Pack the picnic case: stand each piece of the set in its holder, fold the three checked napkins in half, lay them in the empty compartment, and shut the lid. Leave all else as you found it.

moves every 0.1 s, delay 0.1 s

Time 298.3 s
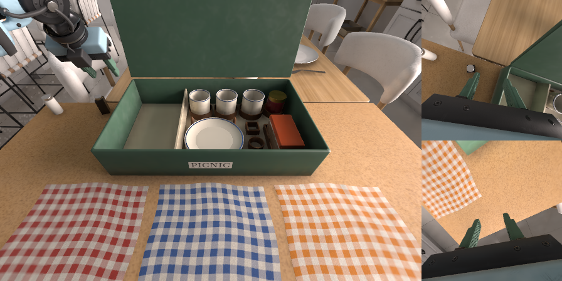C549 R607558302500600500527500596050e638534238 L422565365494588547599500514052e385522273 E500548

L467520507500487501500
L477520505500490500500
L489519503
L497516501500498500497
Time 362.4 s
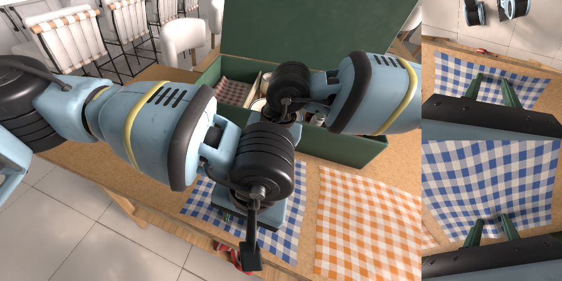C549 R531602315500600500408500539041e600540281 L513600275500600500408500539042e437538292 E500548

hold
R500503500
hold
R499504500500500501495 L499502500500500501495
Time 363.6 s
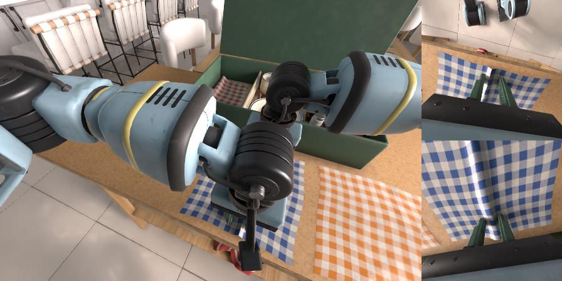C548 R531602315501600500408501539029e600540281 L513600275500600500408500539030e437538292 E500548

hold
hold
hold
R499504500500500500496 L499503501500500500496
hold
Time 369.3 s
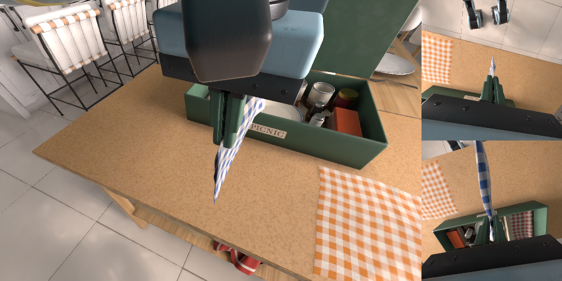C549 R520545322500600500408500539010e583512282 L502543282500600500408500539002e428511285 E500548

R496496502 L496496503
R498498502
R499500501
hold
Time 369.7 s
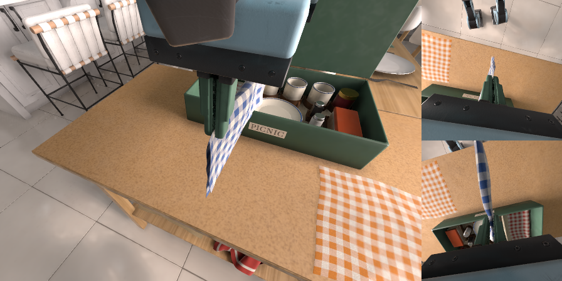C549 R518542323500600500408500539010e580511283 L500541283500600500408500539002e426510284 E500548

hold
hold
hold
hold
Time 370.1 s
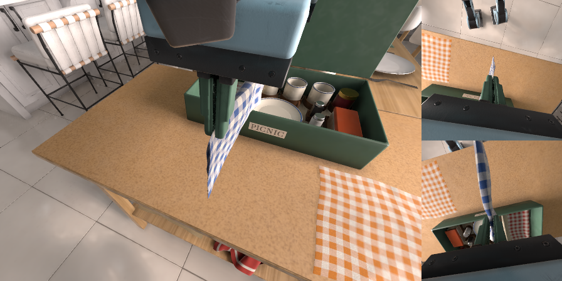C549 R518542323500600500408500539010e580511283 L500541283500600500408500539002e426510284 E500548

hold
hold
hold
hold
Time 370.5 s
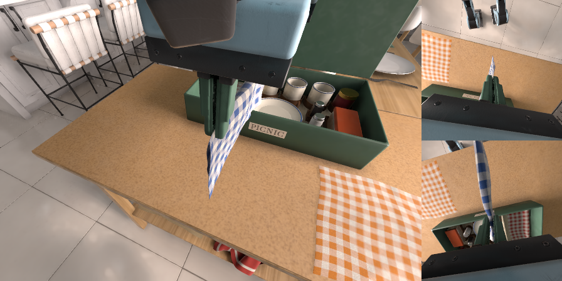C549 R518543323500600500408500539010e580511283 L500541283500600500408500539002e426510284 E500548

hold
hold
B503501500
B511504500
B523508500
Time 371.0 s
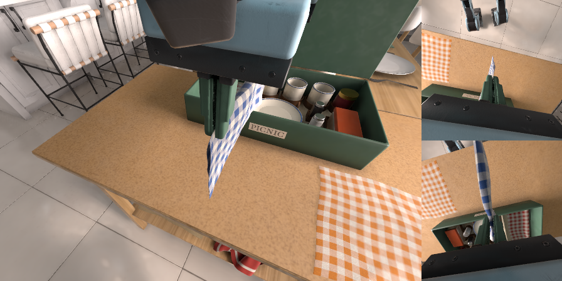C548 R518542323500600500408500539010e580511283 L500541283500600500408499539002e426510284 E500548

B535513501
B545517501
B553520501
B556521500
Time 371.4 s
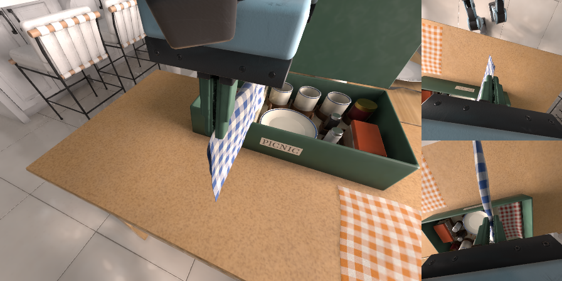C548 R518542323500600500408500539010e581511280 L500541283499600500408499539002e427510281 E500548

B555520500
B551519501
B544516501
B534512500
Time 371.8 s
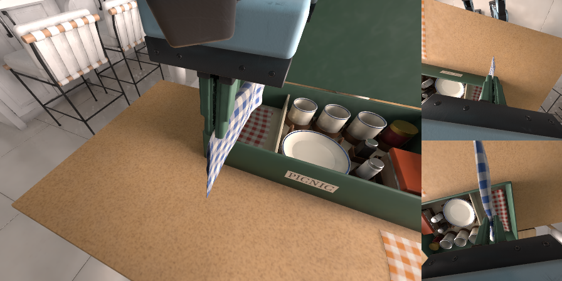C549 R518543323500600500408500539010e581511280 L500541283500600500408500539002e427509281 E500548

B522508500
B509503500
hold
hold
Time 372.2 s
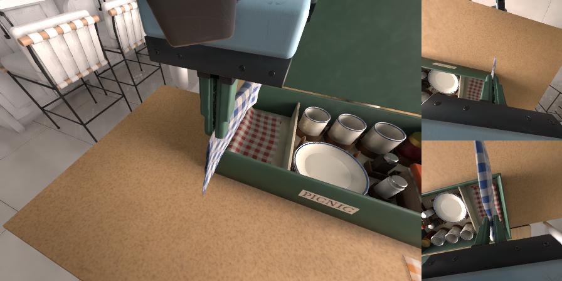C549 R518543323500600500408500539010e580511282 L500541283500600500408500539002e426509284 E500548

hold
hold
hold
hold
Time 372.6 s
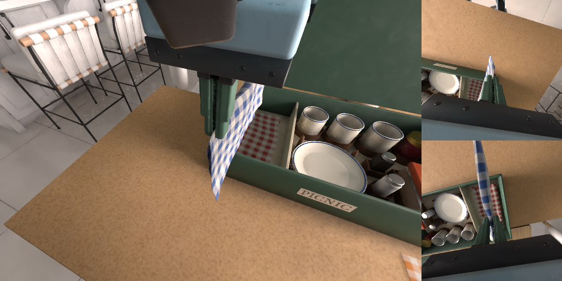C549 R518543323500600500408500539010e580511282 L500541283500600500408500539002e426509284 E500548

hold
hold
hold
hold
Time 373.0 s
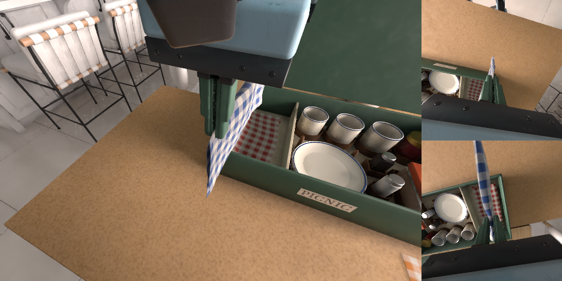C549 R518543323500600500408500539010e580511283 L500541283500600500408500539002e426510284 E500548

hold
hold
hold
hold
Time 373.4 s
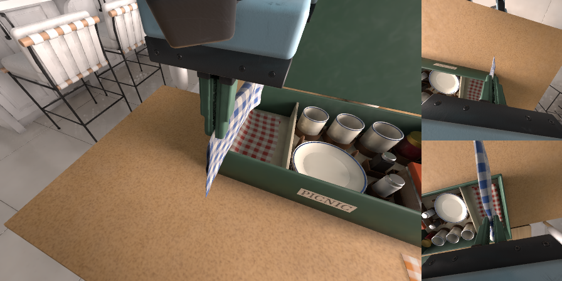C549 R518543323500600500408500539010e580511283 L500541283500600500408500539002e426510284 E500548

hold
hold
hold
hold
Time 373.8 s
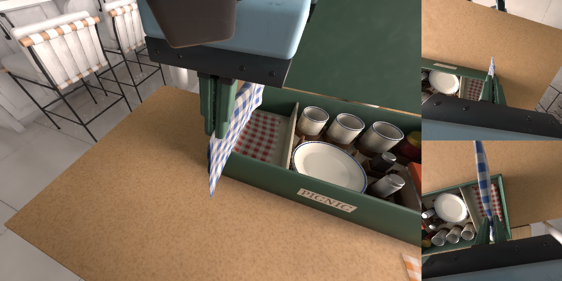C549 R518543323500600500408500539010e580511283 L500541283500600500408500539002e426510284 E500548

hold
hold
hold
hold
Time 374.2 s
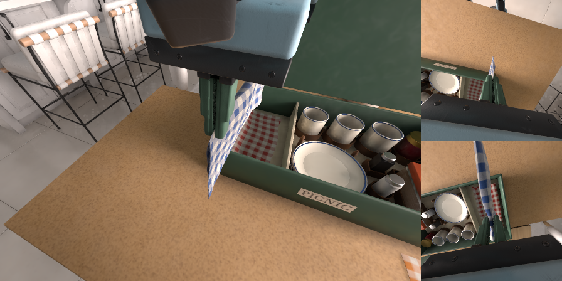C549 R518543323500600500408500539010e580511283 L500541283500600500408500539002e426510284 E500548

hold
hold
hold
hold
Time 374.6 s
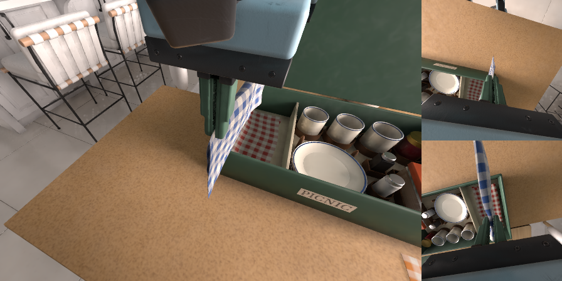C549 R518543323500600500408500539010e580511283 L500541283500600500408500539002e426510284 E500548

hold
R505500505 L505500505
R511499510500500499500 L511500510500500499500
R517500516499500499500 L517500515499500498500
R519499519499500498500 L521499518499500498500
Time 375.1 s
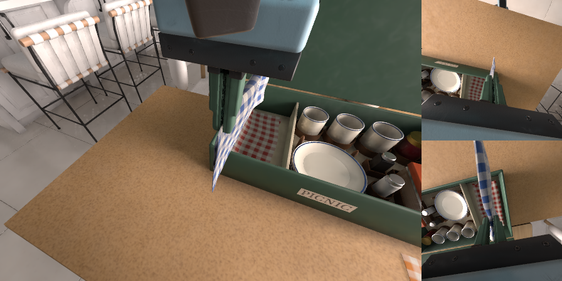C549 R522542326501600500408501539010e580512283 L503541286501600500408501539002e428510285 E500548

R521499520 L522499520500500498500
R521499520500500498500 L523499520500500498500
R522499521500500497500 L523499520500500498500
R521499521 L522499520499500498500
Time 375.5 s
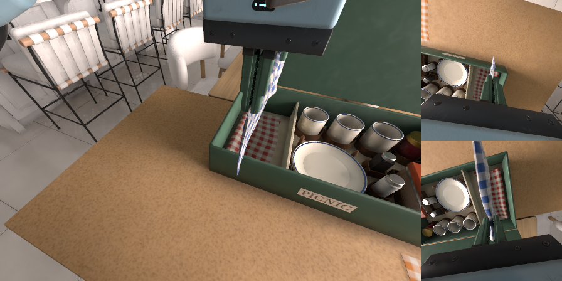C549 R531542335503600498408504539010e580512283 L513541295503600498408503539002e437511285 E500548

R521499520500500498500 L522499520499501497500
R521499519499500498500 L522500520500501497500
R519499519499500498500 L520500518500500498500
R516499517500500498500 L518499516
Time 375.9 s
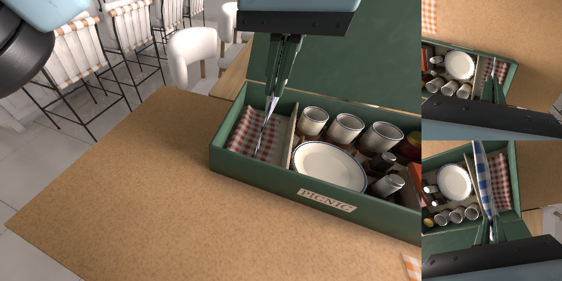C549 R540542344506600497408507539010e577512284 L523541304506600496408507540002e448512284 E500548

R512500512 L514499512500500498500e515495494
R509499508500500499500 L509499508e509494495
R504499504 L504499504
R501500501
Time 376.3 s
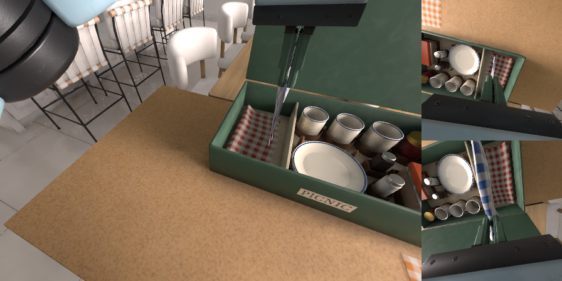C549 R545541349508600496408509539010e572512285 L528540308508600496409509540002e455510282 E500548

hold
hold
hold
hold
hold
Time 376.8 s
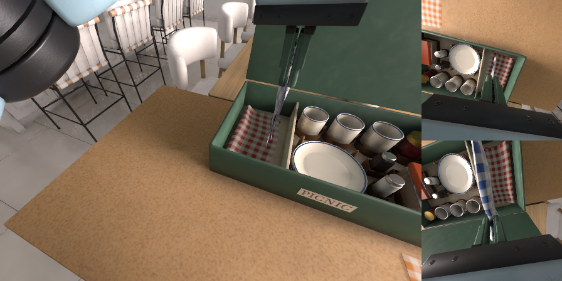C549 R545541349508600496408509539010e572512285 L528540308508600496409509539002e456510282 E500548

hold
R500504500 L501505500
R501510500 L501510500
R502515500500500499500 L502515500500500499500
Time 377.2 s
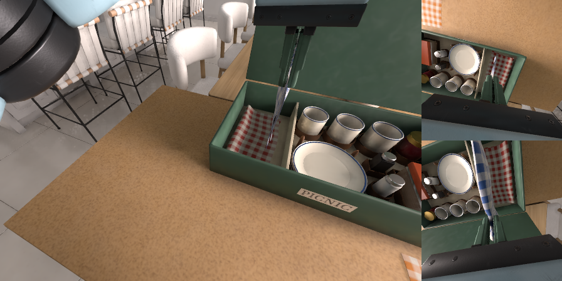C549 R545542349508600496408509539010e572512285 L528541308508600496409509539002e456511282 E500548

R502518500499500498500 L502518499499500498500
R502520499 L502520499499500498500
R502520499499500498500 L503520499499500498500
R503520499499500498500 L504520498499500498500
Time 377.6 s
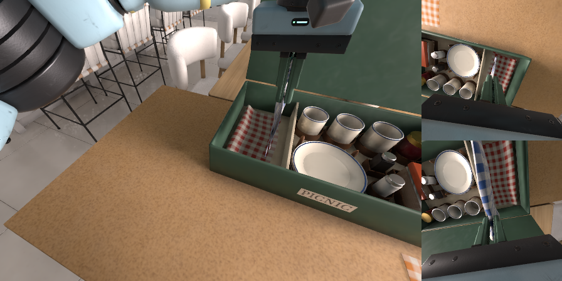C549 R546550348510599496409511539010e576516285 L529549308510599496409511539002e453515284 E500548

R504520499499500498500 L504519498499500498500
R506518498 L505518498
R507518497500500499500 L507518498500500499500
R509518496 L509518497500500499500
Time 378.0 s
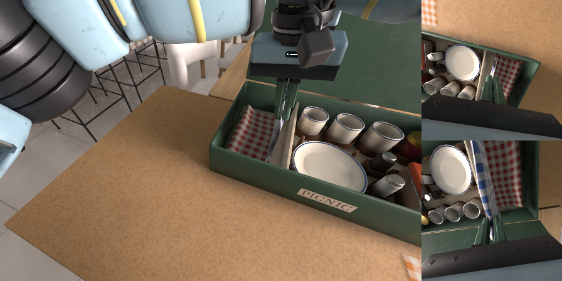C549 R548558348513599494409514539010e580520286 L531557307513599494409514539002e452520286 E500548

R509517496499500499500 L508517496499500499500
R508516497 L507516496
R505514498 L506514498
R504511498 L505511498
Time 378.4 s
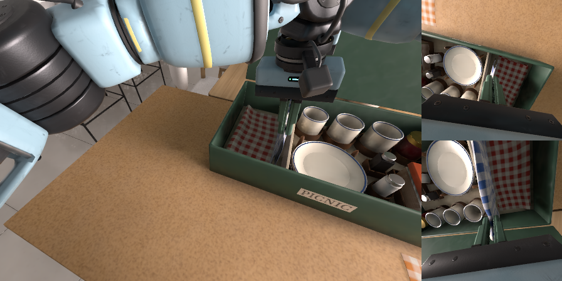C549 R552566346514599494409515539010e585524285 L534565306514599493409515539002e453525287 E500548

R502508499 L502509499
R499505501 L498506501
R495504502 L495504502
R492505503 L492505503
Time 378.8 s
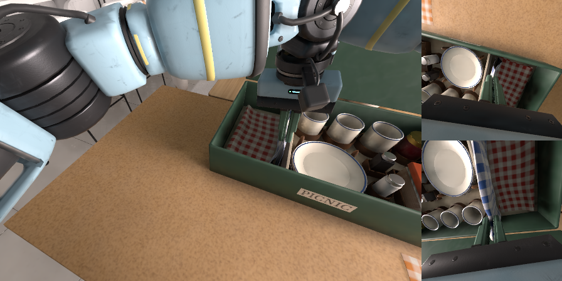C549 R552570346514599494409515539010e587526285 L535569305514599493409515539002e454527288 E500548

R491507504501500501500 L490506504501500501500
R490508505501500502500 L490507504
R490508504 L491508504500500502500
R490508504501500501500 L491509504500500502500
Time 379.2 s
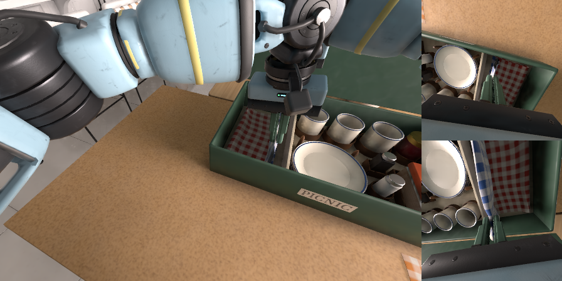C549 R549573347513599494409514539010e584527286 L531571307513599495409514539002e450528289 E500548

R491508504501500502500 L491509504501500501500
R491509504 L491508504501500501500
R491509504501500501500e494502502 L491508504501500502500
R492509504501500502500e495500502 L491509504
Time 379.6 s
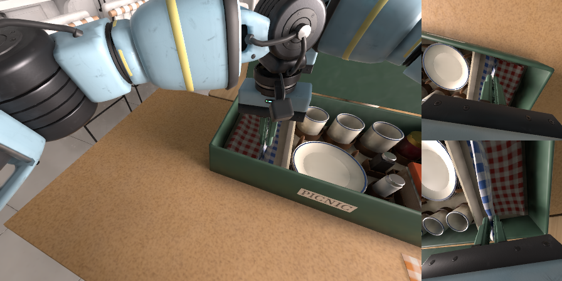C549 R544576349511599495409512539010e581530288 L527575309511599495409512539002e447530290 E500548

R492509503501500502500e496502502 L492510503500500502500
R492510503501500502500e496506503 L493511503500500502500
R493511503 L493510503501500502500
R493510504501500502500 L492510503
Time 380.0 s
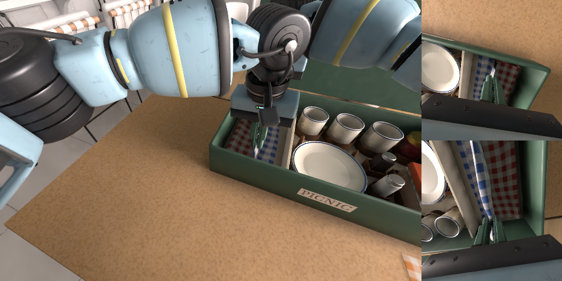C549 R541581351508600496408509539010e579531288 L524580310508600496409509540002e445531290 E500548

R493510503501500502500 L492510503501500502500
R493510503501500502500 L493511503
R493510503501500502500 L494511502501500502500
R494511503501500502500 L493511503
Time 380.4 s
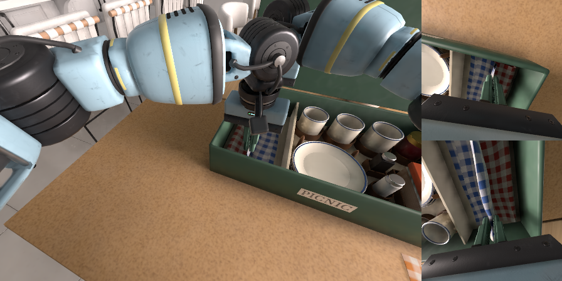C549 R538585352505600498408506539010e578534289 L520584312505600497408506540002e443533291 E500548

R494511503501500502500 L493511503501500502500e496499500
R494511503 L494511503e497499500
R494511503501500502500 L495510502501500502500e497503500
R494511503 L494511502
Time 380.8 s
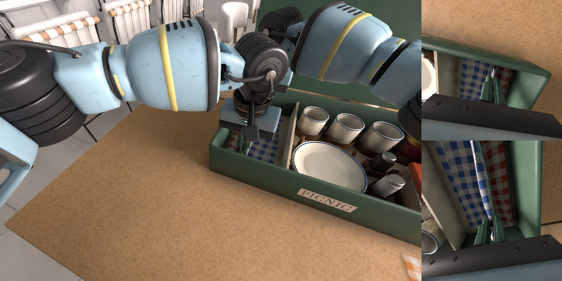C549 R535590353503600499408503539010e576536290 L518589313503600499408503540002e442534291 E500548

R495509502501500501500 L495509502500500502500
R496506502501500501500 L496506502
R498504501 L498504501501500501500
R499502500 L499503500
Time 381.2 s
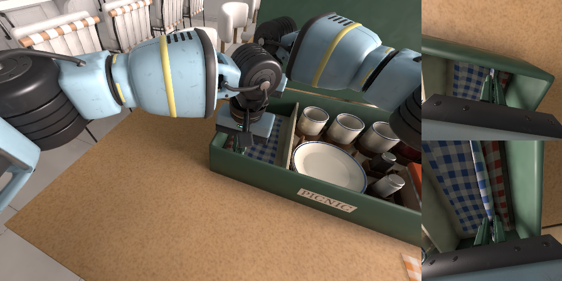C549 R533594354501600500408500539010e576539290 L515593314500600499408501540002e441536291 E500548

hold
L500500500
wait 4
R501501500
hold
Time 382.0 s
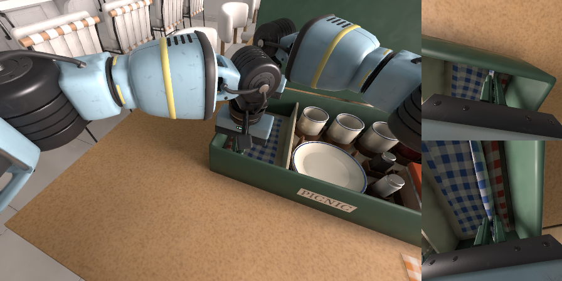C549 R532595354500600500408500539010e575539290 L515594314500600500408500540002e441536291 E500548

R500500500
hold
hold
R500500500500500500512 L500500500500500500520
hold
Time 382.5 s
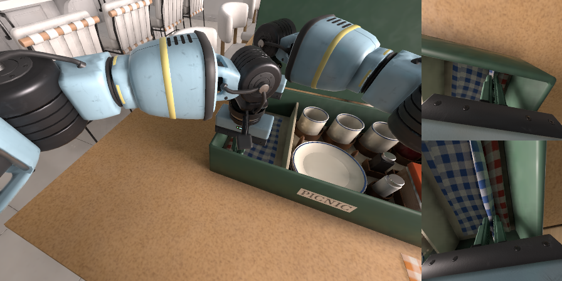C549 R533595354500600500408500540010e576539290 L515594314500600500408500540002e441536291 E500548

hold
hold
hold
hold
R499495500 L498495501
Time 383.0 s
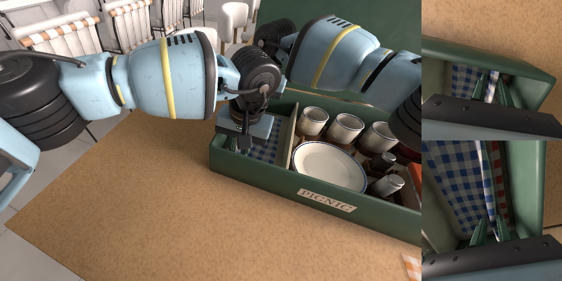C549 R533595354500600500408500539022e576539290 L515594314500600500408500540022e441536291 E500548

R497491501 L497491501
R497488501 L498489501
R498488500 L498488501
R499488500 L499488501
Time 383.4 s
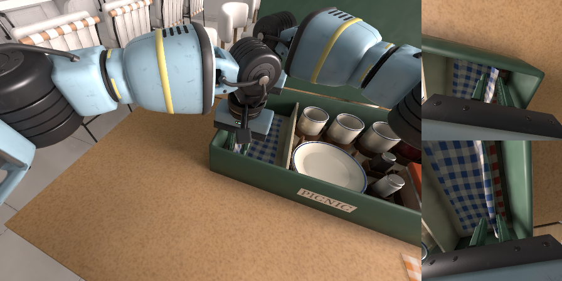C549 R532590355500600500408500539022e574537290 L514589315500600500408500540022e440534291 E500548

R500489500 L500488500
R501485499 L501485499
R503479498 L502479497
R505471496 L504471496
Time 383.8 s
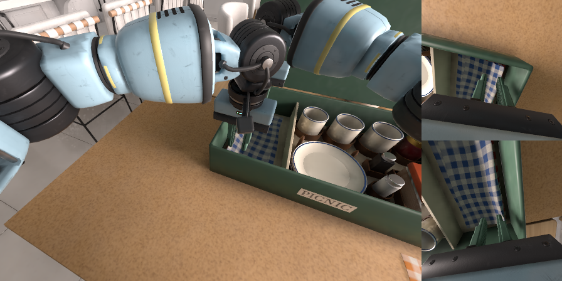C549 R532585354500600500408500539022e574535290 L514584314500600500408500540022e440531291 E500548

R505466494500500501503 L506466494500500500503
R504466490 L505467490
R503473485499500500506 L503472485500500500506
R500483477 L500482477
